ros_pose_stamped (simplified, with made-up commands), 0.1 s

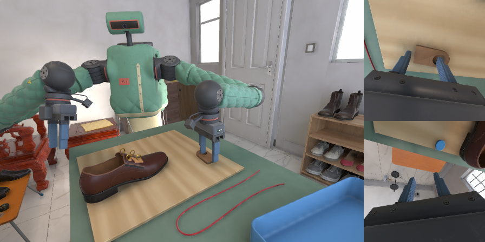R 781 -103 119, 31 -8 -95, 48 87 9, 43. L 746 366 31, 0 0 -100, -91 -42 0, 61. Base. Camera 1297 260 344, -95 3 -32, 5 100 -5
right_pose: {position: {x: 0.7808, y: -0.1033, z: 0.1189}, orientation: {x: 0.254, y: 0.953, z: 0.003, w: 0.163}}
right_gripper: {position: 0.0434}
left_pose: {position: {x: 0.7461, y: 0.3658, z: 0.0311}, orientation: {x: -0.843, y: 0.538, z: 0.000, w: 0.002}}
left_gripper: {position: 0.0609}
base: {forward: 0.0000, left: 0.0000, turn_left: 0.000}

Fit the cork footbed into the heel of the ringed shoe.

right_pose: {position: {x: 0.7806, y: -0.1034, z: 0.1190}, orientation: {x: 0.254, y: 0.953, z: 0.003, w: 0.163}}
left_pose: {position: {x: 0.7464, y: 0.3658, z: 0.0243}, orientation: {x: -0.843, y: 0.538, z: 0.000, w: 0.002}}
